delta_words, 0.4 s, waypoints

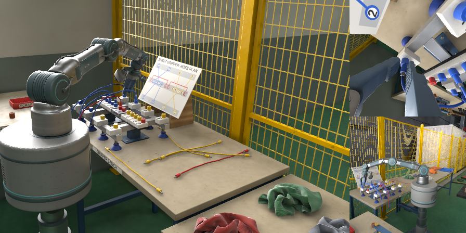R -278 601 2049, -37 91 16, -49 -5 -87, 20. Base. Camera 1599, 1 34 94, 100 -4 0

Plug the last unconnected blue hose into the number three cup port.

R right 6 up 12 near 6 open 4 B500500500
